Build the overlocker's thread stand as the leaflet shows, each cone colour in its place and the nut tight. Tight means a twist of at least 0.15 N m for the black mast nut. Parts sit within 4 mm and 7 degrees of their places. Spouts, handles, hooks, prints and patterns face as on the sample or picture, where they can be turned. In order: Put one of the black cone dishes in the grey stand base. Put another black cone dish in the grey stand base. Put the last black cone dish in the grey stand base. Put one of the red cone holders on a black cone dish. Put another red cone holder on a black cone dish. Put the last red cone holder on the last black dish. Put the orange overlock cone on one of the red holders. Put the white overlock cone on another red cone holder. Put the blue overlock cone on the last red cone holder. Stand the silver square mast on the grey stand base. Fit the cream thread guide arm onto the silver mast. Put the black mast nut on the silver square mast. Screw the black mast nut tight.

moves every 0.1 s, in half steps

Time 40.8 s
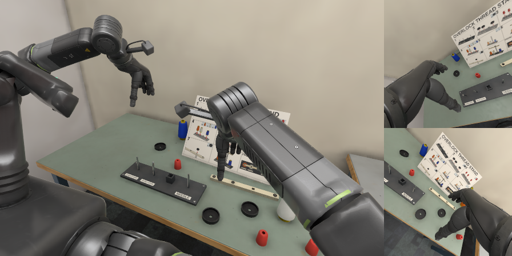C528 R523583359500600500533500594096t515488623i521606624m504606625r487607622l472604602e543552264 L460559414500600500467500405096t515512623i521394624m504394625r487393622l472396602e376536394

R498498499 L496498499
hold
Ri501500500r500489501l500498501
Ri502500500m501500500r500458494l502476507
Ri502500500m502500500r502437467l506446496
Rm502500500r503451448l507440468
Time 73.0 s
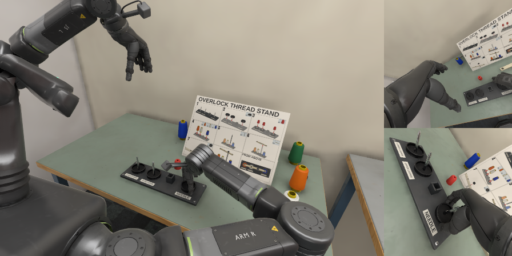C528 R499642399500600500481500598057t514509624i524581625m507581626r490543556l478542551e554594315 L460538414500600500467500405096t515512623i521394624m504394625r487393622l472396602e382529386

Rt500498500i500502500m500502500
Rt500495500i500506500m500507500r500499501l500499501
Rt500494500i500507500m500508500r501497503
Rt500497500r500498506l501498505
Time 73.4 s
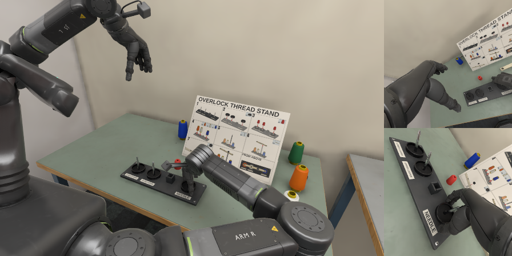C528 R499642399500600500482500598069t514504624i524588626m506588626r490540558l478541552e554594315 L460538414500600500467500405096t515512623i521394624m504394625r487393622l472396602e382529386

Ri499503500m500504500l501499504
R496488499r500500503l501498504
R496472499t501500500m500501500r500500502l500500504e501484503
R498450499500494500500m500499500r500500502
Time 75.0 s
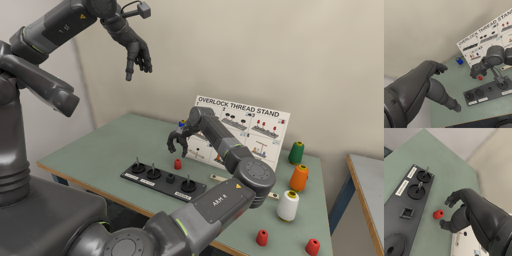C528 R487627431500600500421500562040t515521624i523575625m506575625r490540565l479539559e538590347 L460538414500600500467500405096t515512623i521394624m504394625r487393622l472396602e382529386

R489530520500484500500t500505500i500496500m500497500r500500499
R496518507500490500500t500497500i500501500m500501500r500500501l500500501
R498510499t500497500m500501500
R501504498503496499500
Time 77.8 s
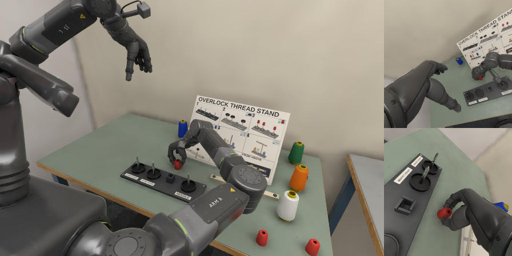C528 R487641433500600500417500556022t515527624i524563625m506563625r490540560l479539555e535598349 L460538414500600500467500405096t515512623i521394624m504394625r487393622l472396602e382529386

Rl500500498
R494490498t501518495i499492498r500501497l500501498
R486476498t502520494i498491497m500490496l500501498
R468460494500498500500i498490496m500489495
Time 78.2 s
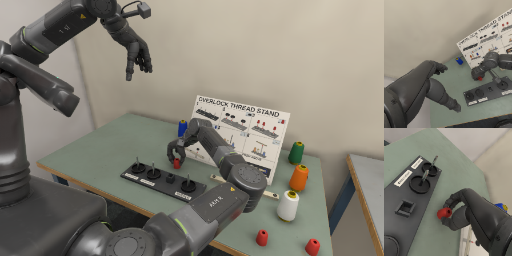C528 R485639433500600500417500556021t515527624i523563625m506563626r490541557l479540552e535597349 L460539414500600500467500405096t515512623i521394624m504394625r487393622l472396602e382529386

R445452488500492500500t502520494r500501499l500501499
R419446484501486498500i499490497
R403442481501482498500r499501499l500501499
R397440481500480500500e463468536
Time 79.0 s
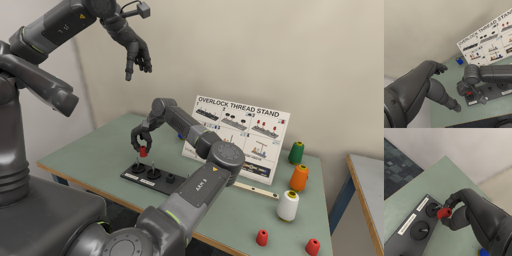C528 R450618426500600500407500536021t515527624i524563625m506562625r490543555l478542551e523587361 L459538414500600500467500405096t515512623i521394624m504394625r487393622l472396602e382528386

R455482489500492500500
R473492493500494500500
R485498495
R492502498
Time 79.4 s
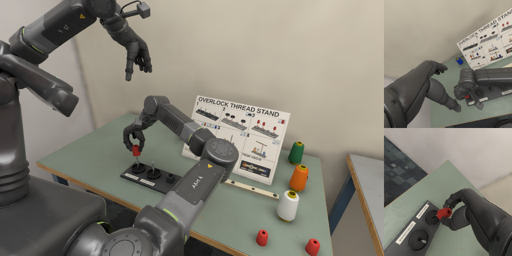C528 R445617425500600500405500533021t515527624i524563625m506562625r490543555l478542551e519586363 L459538414500600500467500405096t515512623i521394624m504394625r487393622l472396602e382529386

hold
hold
hold
R500508500
R499518502
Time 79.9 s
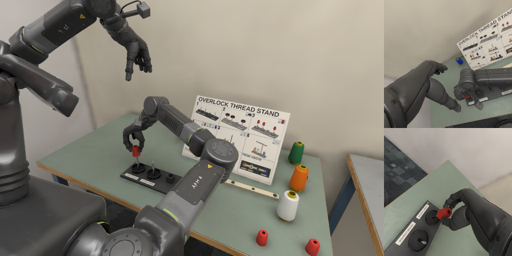C528 R445618425500600500405500533021t515527624i524563625m506562625r490543555l478542551e519586364 L459538414500600500467500405096t515512623i521394624m504394625r487393622l472396602e382528386

R499530502e500512500
R498538499
R499548497
R499556497
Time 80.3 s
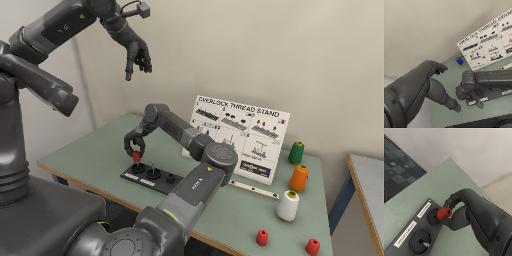C528 R445626425500600500405500533021t515527624i524563625m506562625r490543555l478542551e519590363 L459538414500600500467500405096t515512623i521394624m504394625r487393622l472396602e382528386

R499552497
R501542498t501516496i498493498m500492497
R501530498t500505499i499498499m500497499
R501522498t500499500i500501500m500501500
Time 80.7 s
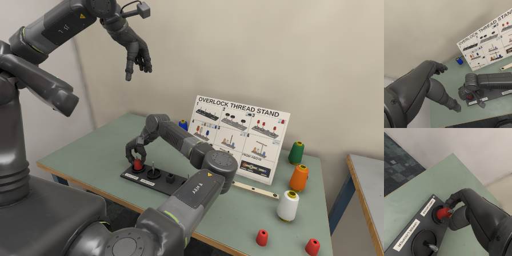C528 R445636425500600500405500533022t515526624i524563625m506563626r490543555l478542551e519596363 L459538414500600500467500405096t515512623i521394624m504394625r487393622l472396602e382528386

R499510497t500499500m500501500
Rt500499500i500502500m500502500
Rt500498500i500502500m500503500
Rt500495500i500507500m500508500r500499501l500499501
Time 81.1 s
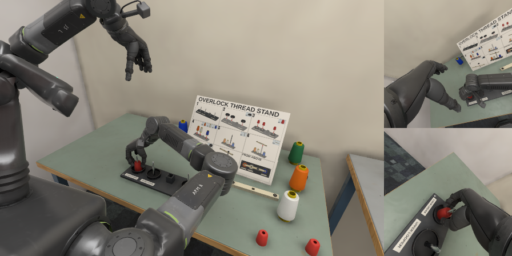C528 R445637425500600500405500533027t515524624i524566625m506565626r490543555l478542551e519596362 L459538414500600500467500405096t515512623i521394624m504394625r487393622l472396602e382528386

Rt500493500i500509500m500510500r500499502
Rt500496500i500507500m500507500r500498506l500499504
Rt500499500r500499504
Rr500499506l501499506
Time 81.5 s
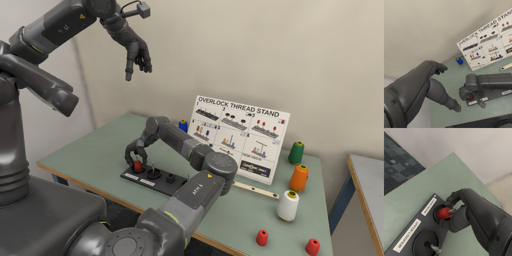C528 R445637425500600500405500533041t515519624i524574625m506574626r490541560l478540554e519596362 L459538414500600500467500405096t515512623i521394624m504394625r487393622l472396602e382529386

R500488500r500499505
R500472500500502500500r500499504l501499504e499482502
R501446498r500500502e501468503
R502422494500504500500r500500501e504458501
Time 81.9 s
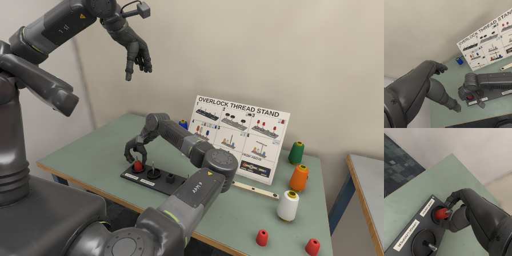C528 R445632425500600500406500534040t515519624i524574625m506575626r490540565l479539559e520593363 L459538414500600500467500405096t515512623i521394624m504394625r487393622l472396602e382528386

R518422478500508500500t500499500i500501500m500501500e521462488
R547440454500510500500e552472462
R570468433500510500500i500501500e574490440
R581490426500508500500t500499500e581502427
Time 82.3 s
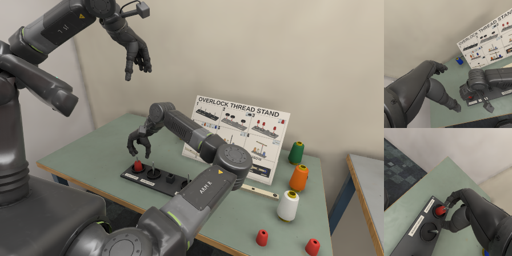C528 R453620417500600500408500539042t515519624i524575625m506575626r490540566l479539560e529587356 L459538414500600500467500405096t515512623i521394624m504394625r487393622l472396602e382529386

R584500422500508500500e579508419
R582504422498508499500e573510412
R581504421498510499500e566508408
R581504421498510499500e560506400
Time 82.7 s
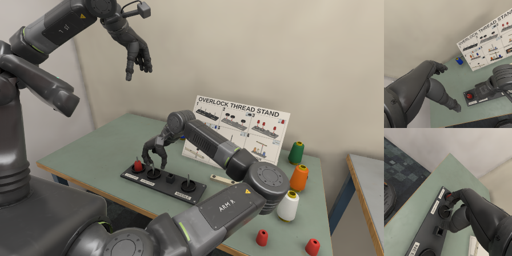C528 R471621402500600501411500545043t515518624i524575625m506575626r490540566l479539560e545588338 L460538414500600500467500405096t515512623i521394624m504394625r487393622l472396602e382529386

R580506423498508499500e553508397
R582504424500508500500e544506392
R580504423500508500500e537504388
R582502424498510499500
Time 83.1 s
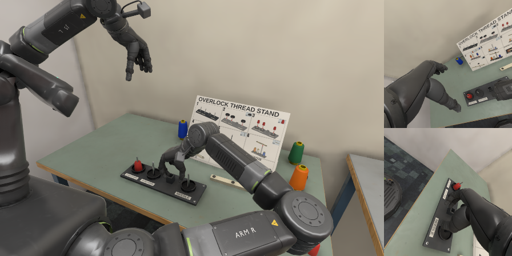C528 R488622386500600501414500551043t515518624i524575625m506575626r490540566l479539560e555589315 L460538414500600500467500405096t515512623i521394624m504394625r487393622l472396602e382528386

R582502424498508499500
R583502426498508499500
R586504429498508499500
R590504437500510500500
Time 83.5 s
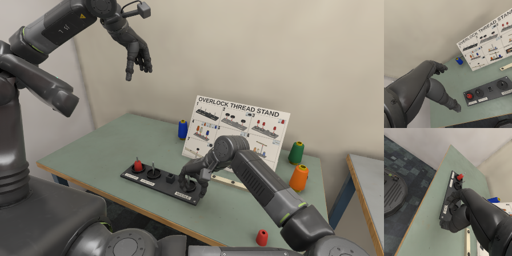C528 R506623371500600500417500556043t515518624i524575625m506575626r490540566l479539560e557589290 L460538414500600500467500405096t515512623i521394624m504394625r487393622l472396602e382529386

R593504446500510500500
R601504455498510499500
R604504460498508499500
R605504461498508499500
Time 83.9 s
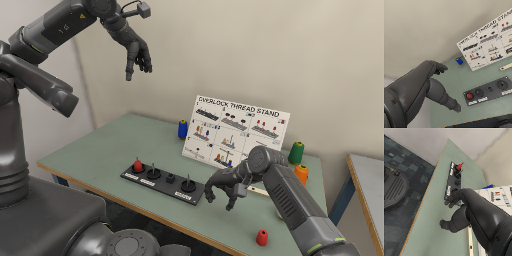C528 R526624361499600500421500562043t515518624i524575625m506575626r490540566l479539560e555587273 L460538414500600500467500405096t515512623i521394624m504394625r487393622l472396602e382529387

R605502461501510498500
R605502463501510498500
R603502462500508500500
R605502463498508499500
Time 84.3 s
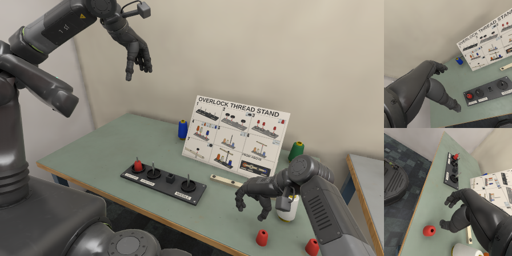C528 R548625353499600501425499567043t515518624i524575625m506575626r490540566l479539560e552585265 L460538414500600500467500405096t515512623i521394624m504394625r487393622l472396602e382529387

R602504464498510499500
R602502464499510497500
R603502462501510498500
R603502462501508498500
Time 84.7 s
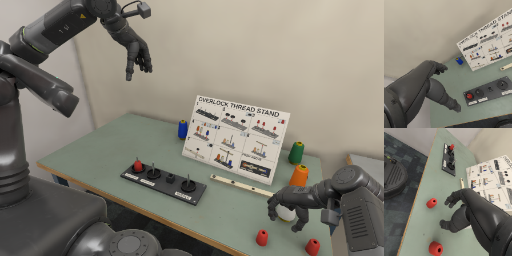C528 R570627346499600500430499572043t515518624i524575625m506575626r490540566l479539560e552585265 L460538414500600500467500405096t515512623i521394624m504394625r487393622l472396602e382529387

R593506467501508498500
R576510472499506497500
R557512479498506499500
R534512486
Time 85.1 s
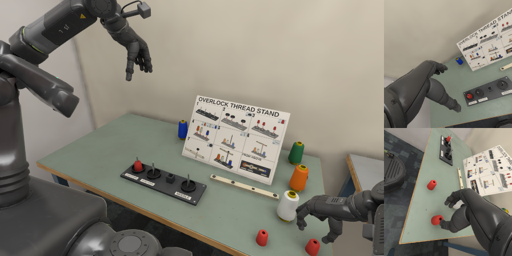C528 R587629340499600500434499575043t515518624i524575625m506575626r490540566l479539560e554586269 L460538414500600500467500405096t515512623i521394624m504394625r487393622l472396602e382529387

R515510492
R505508497
R500504500501502498500
R498500499
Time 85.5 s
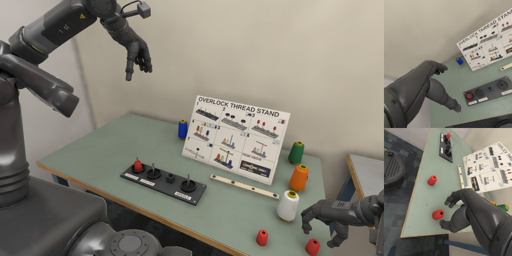C528 R590631340499600500434500576043t515518624i524575625m506575626r490540566l479539560e554586270 L460538414500600500467500405096t515512623i521394624m504394625r487393622l472396602e382529387

hold
hold
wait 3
R496496501
hold
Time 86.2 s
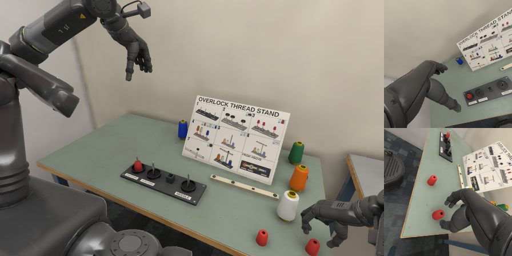C528 R590631340500600500435500576043t515518624i524575625m506575626r490540566l479539560e554586270 L460538414500600500467500405096t515512623i521394624m504394625r487393622l472396602e382529387

hold
hold
R499510497
R497522497t500503500i500497500m500496500
R497534497t500505500i500495500m500494500
